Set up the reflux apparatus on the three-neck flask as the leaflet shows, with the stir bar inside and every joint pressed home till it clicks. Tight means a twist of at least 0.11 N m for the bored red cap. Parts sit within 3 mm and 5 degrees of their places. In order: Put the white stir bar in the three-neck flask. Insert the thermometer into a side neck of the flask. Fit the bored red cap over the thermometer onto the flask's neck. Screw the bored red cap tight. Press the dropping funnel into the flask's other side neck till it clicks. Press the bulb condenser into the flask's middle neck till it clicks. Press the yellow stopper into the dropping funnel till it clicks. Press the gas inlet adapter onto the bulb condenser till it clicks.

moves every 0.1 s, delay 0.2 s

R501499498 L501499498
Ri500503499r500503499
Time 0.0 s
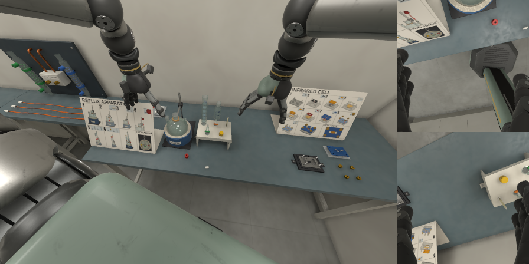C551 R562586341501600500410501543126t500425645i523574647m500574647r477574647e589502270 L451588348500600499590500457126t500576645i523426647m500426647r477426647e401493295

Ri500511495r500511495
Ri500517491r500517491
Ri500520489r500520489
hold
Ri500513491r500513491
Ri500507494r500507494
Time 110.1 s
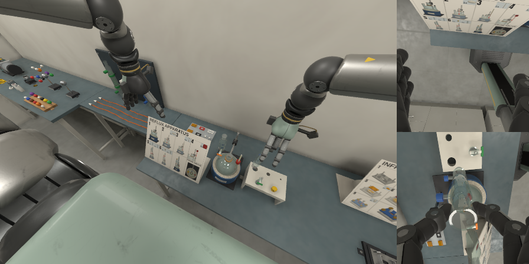C551 R576613325498600497455497411020t500479644i523589640m500517646r477588640e612516264 L451588348500600499590500457126t500576645i523426647m500426647r477426647e401493295

R456475491499500500500
R456476498i500497502r500494503
R461480509i500497501r500495502
R470485519
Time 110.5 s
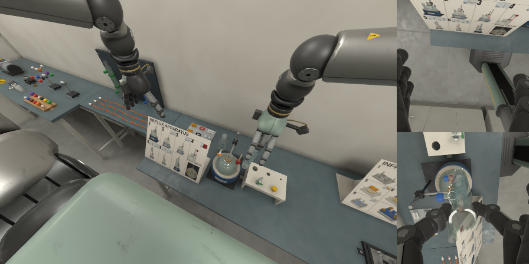C550 R557602320499600497455497411020t500479644i523582643m500517646r477582643e605508265 L451588348500600499590500457126t500576645i523426647m500426647r477426647e401493296

R481491527i500499500
R490496531i500498501
R497501526
R501505518
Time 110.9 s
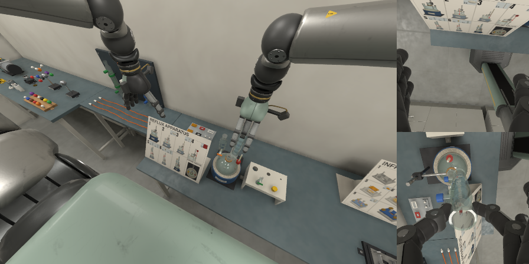C551 R546596330498600496455496411020t500479644i523580644m500517646r477578645e592506272 L451588348500600499590500457126t500576645i523426647m500426647r477426647e401493295

R502508507
R501510500
R501507497
hold
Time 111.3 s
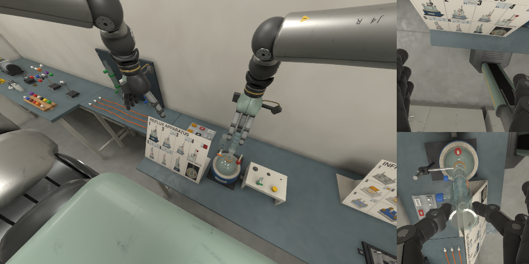C551 R545599337498600496455496411020t500479644i523578645m500517646r477577645e586509276 L451588348500600499590500457126t500576645i523426647m500426647r477426647e401493295

hold
hold
hold
hold
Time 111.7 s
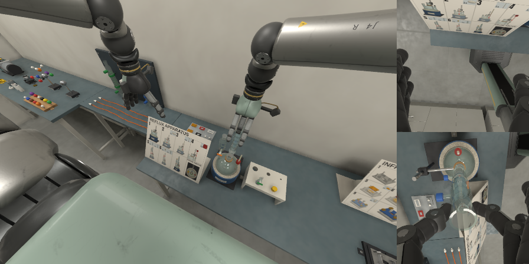C551 R545601337498600497455496411020t500479644i523578645m500517646r477577645e587510277 L451588348500600499590500457126t500576645i523426647m500426647r477426647e401493295

R500499498
R500501498
R500503498500499500500
R500504498499499500500
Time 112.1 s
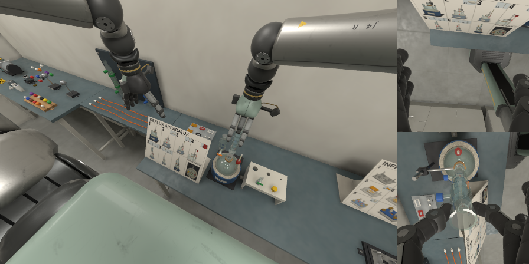C551 R545601337498600497455496411020t500479644i523578645m500517646r477577645e587510277 L451588348500600499590500457126t500576645i523426647m500426647r477426647e401493295

R500505498
R500505498
R500504498
R501504498
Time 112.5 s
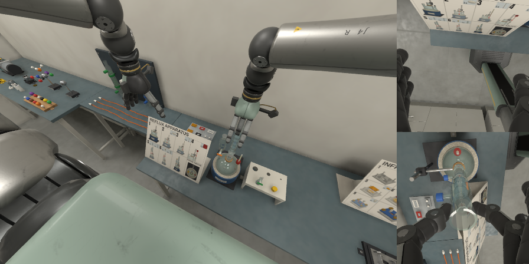C551 R545603337498600495456495410020t500479644i523578645m500517646r477577645e586511278 L451588348500600499590500457126t500576645i523426647m500426647r477426647e401493295

R501504498
R501504498
R500504498
R500504498
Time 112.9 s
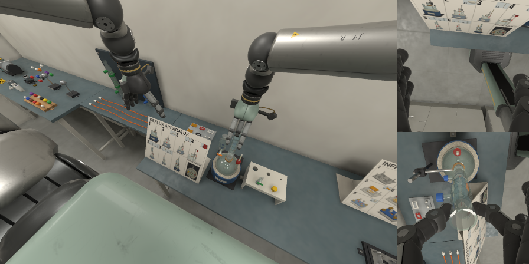C551 R545606337498600496456495410020t500479644i523578645m500517646r477577645e586513279 L451588348500600499590500457126t500576645i523426647m500426647r477426647e401493295

R500504498
R501504498
R501504498
R501504498
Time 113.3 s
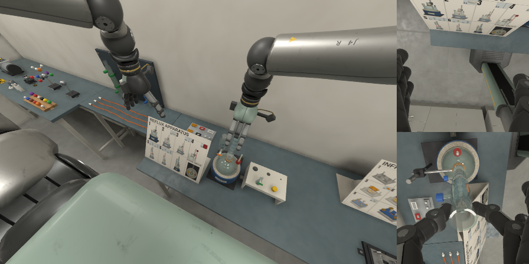C551 R545608337498600495456495410020t500479644i523578645m500517646r477577645e587514279 L451588348500600499590500457126t500576645i523426647m500426647r477426647e401493295

R500504498
R500504498e497501502
R500504498e497501501
R501504498
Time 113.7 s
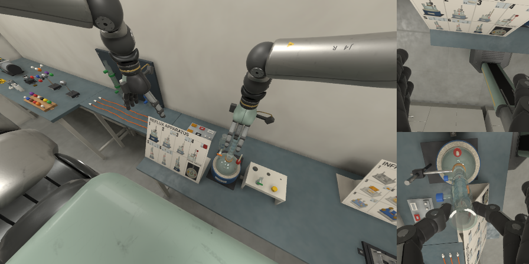C551 R545611337498600496456495410020t500479644i523578645m500517646r477577645e587515280 L451588348500600499590500457126t500576645i523426647m500426647r477426647e401493295

R501504498
R501499498 L501499498
hold
hold
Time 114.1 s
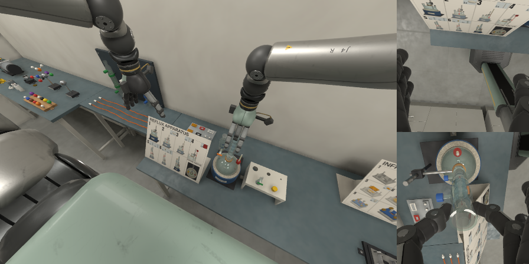C550 R545612337498600496456495410020t500480644i523578645m500517646r477577645e587516280 L451588348500600499590500457126t500576645i523426647m500426647r477426647e401493295

hold
hold
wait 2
R501501498t500529485i500499500
R501502498t500529486m500457472
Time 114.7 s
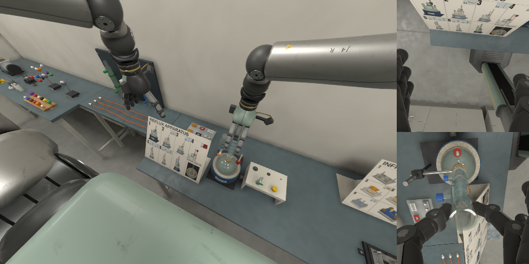C551 R545612337498600496456495410020t500480644i523578645m500517646r477577645e587515280 L451588348500600499590500457126t500576645i523426647m500426647r477426647e401493295

R501504498
R501506498
R501507498
R501508498
R501509498t500528487m500458474
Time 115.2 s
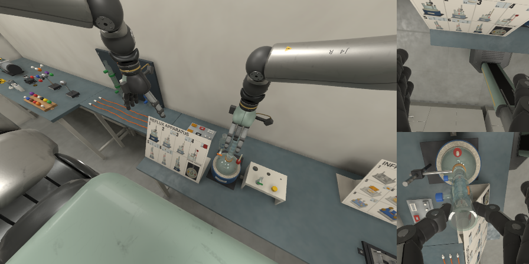C550 R545612337498600496456495410019t500480643i523577645m500517646r477577645e587516281 L451588348500600499590500457126t500576645i523426647m500426647r477426647e401493296

R501508498
R501509497
R505510496
R501499499500500501500
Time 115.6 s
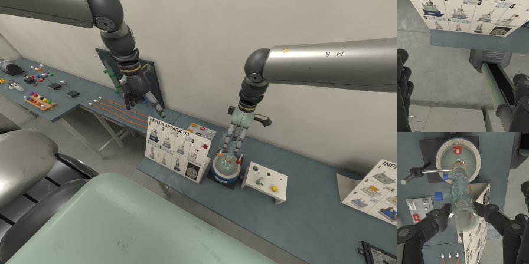C550 R544614338498600496456496410016t500482643i523577645m500516645r477577645e587517281 L452588348500600499590500457126t500576645i523426647m500426647r477426647e402493296

hold
hold
hold
R502499497
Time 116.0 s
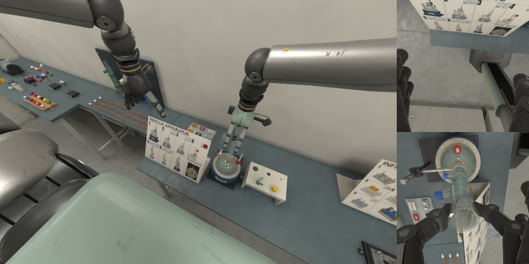C551 R543613338497600496456495410016t500482643i523577645m500516645r477577645e587517281 L452588348500600499590500457126t500576645i523426647m500426647r477426647e401493295

hold
R502500498t500514495m500477490
Rt500501500m500500501
Rt500499500
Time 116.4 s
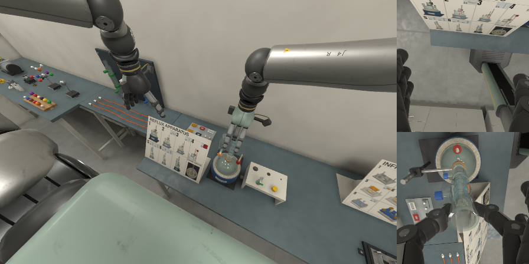C551 R544614337497600496456495410016t500482643i523577645m500516645r477577645e587517281 L451588348500600499590500457126t500576645i523426647m500426647r477426647e402493295

Rm500500499
Rt500500499m500500499
Rt500499499
Rt500495500i500502499m500504500r500502499
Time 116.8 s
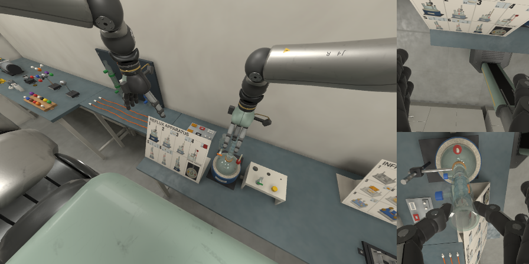C551 R544613338497600496456495410021t500480644i523577645m500518646r477577645e587517281 L451588348500600499590500457126t500576645i523426647m500426647r477426647e401493295

Rt500489501i500513493m500510500r500512494
Rt500487501i500514492m500512500r500517491
Rt500492501i500514492m500508500
Rt500497501i500512492m500503500r500513491
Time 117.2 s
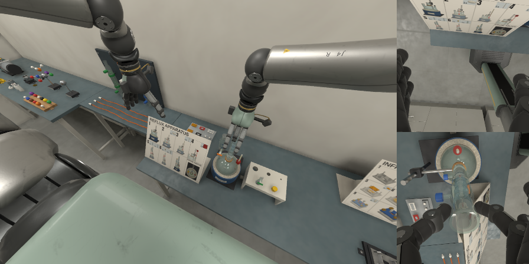C551 R544614337497600496456495410032t500475644i523583642m500524646r477583642e587517281 L451588348500600499590500457126t500576645i523426647m500426647r477426647e401493295

Ri500510493r500510492
R500494498i500509493
R501486498i500506495r500505496
R501480498
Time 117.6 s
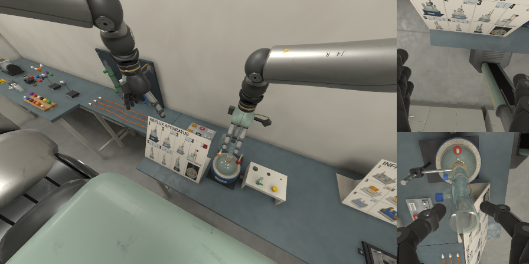C551 R544614337497600496456495410042t500469645i523597633m500529646r477599632e587517281 L451588348500600499590500457126t500576645i523426647m500426647r477426647e401493295

R501475498i500502498r500501499
R505477496
R511484492
R521494487500501500500r500502498
